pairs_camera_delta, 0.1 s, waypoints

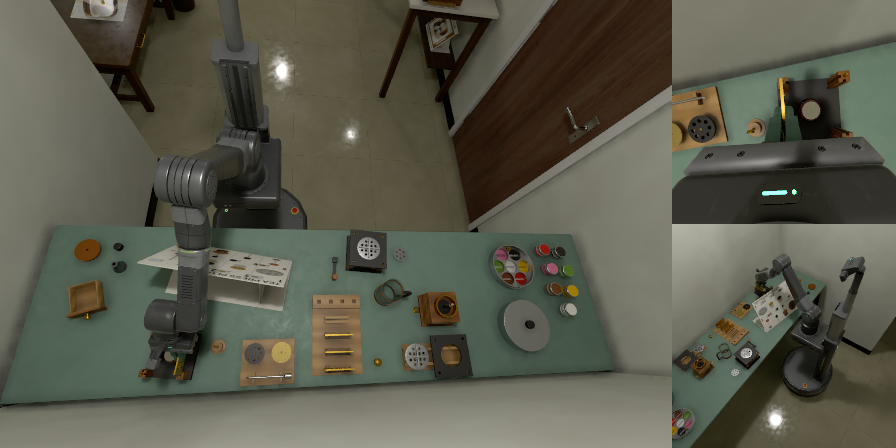R -468 395 933, -16 74 66, -99 -13 -9, 3. Base. Camera 2003, 14 -37 -92

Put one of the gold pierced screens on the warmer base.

position x=+0 y=+2 z=+5 rotation rx=-0.1 ry=+0.0 rz=+0.0 grip=-3 | base forward=+0 left=+0 turn_left=+0.0
